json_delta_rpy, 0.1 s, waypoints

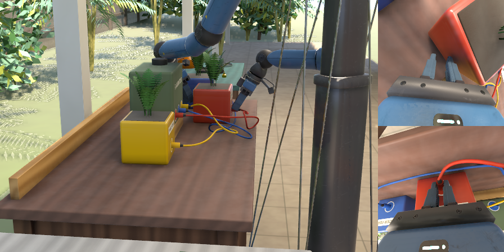R 427 38 877, 29 41 -87, -81 59 1, 16. L 545 193 899, -22 -39 -89, -95 -13 29, 27. Base. Camera -1337 1180 1361, 85 -45 -26, -47 -88 -1

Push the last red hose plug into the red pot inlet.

{"right": {"position": {"x": 19.6, "y": 17.1, "z": 8.8}, "rotation": {"roll": 6.8, "pitch": 4.3, "yaw": 0.3}, "grip": 0.00}, "left": {"position": {"x": -13.2, "y": -13.8, "z": -8.4}, "rotation": {"roll": -1.5, "pitch": 1.8, "yaw": -0.2}, "grip": 0.32}, "base": {"forward": -0.5, "left": 0.2, "turn_left": 0.0}}
